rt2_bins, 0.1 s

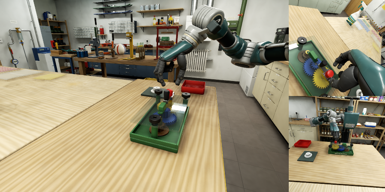R 491 -166 142, 1 0 -100, 92 39 1, 35, tips 15 22 124, 24 71 126, 6 72 125, -10 40 66, -22 39 60. Base. Camera 383 331 290, 35 -86 -37, -93 -38 -1

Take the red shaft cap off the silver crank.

0 128 129 120 128 128 128 162 128 128 128 128 128 128 128 128 128 128 128 128 128 128 128 128 128 128
